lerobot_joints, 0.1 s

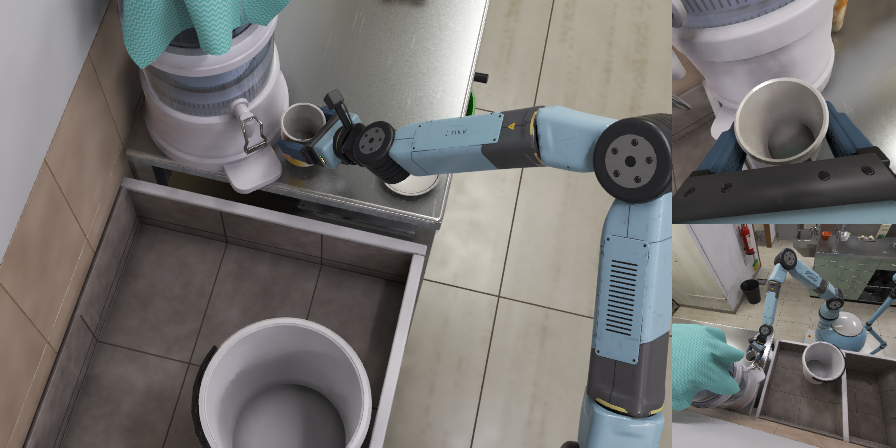R joints -5 49 54 108 -146 18 -73, 685 596 92, 35 74 -57, 90 -43 0, 82. Camera -175 348 1649, 41 8 -91, 24 -97 2
{"j1.pos": -5.3, "j2.pos": 48.8, "j3.pos": 54.5, "j4.pos": 108.2, "j5.pos": -145.7, "j6.pos": 17.5, "j7.pos": -72.6, "grip.pos": 87}

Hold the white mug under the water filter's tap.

{"j1.pos": -5.3, "j2.pos": 48.8, "j3.pos": 54.6, "j4.pos": 108.3, "j5.pos": -145.7, "j6.pos": 17.7, "j7.pos": -72.5, "grip.pos": 77}
